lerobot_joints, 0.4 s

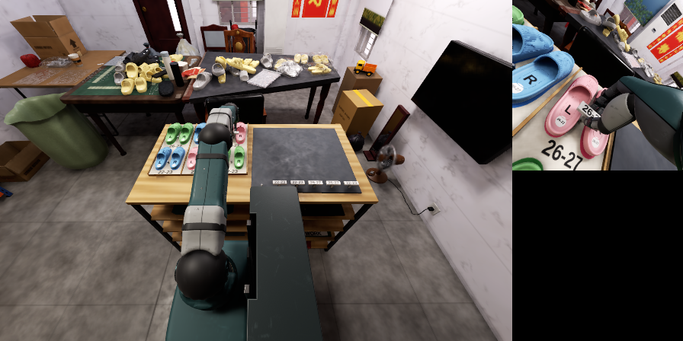R joints 90 66 49 27 1, 75 -778 66, 1 -1 -100, -2 -100 1, 15, tips 18 29 124, 21 59 126, 4 59 125. Torso joints 599. Base. Head -90 50. Camera -60 96 746, 0 -64 -77, -100 0 0
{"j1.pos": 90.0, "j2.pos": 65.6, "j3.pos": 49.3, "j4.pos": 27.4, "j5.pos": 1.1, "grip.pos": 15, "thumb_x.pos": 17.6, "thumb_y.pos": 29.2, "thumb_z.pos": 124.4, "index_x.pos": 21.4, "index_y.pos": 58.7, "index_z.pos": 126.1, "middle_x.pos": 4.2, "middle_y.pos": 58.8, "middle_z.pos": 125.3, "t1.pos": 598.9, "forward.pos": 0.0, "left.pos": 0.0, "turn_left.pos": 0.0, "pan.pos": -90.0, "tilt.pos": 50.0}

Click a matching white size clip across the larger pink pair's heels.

{"j1.pos": 90.0, "j2.pos": 66.6, "j3.pos": 49.1, "j4.pos": 26.7, "j5.pos": 1.1, "grip.pos": 0, "thumb_x.pos": 18.9, "thumb_y.pos": 48.2, "thumb_z.pos": 118.4, "index_x.pos": 20.7, "index_y.pos": 44.7, "index_z.pos": 120.8, "middle_x.pos": 4.6, "middle_y.pos": 53.0, "middle_z.pos": 122.4, "t1.pos": 598.9, "forward.pos": -0.1, "left.pos": 0.0, "turn_left.pos": 0.0, "pan.pos": -89.9, "tilt.pos": 50.0}
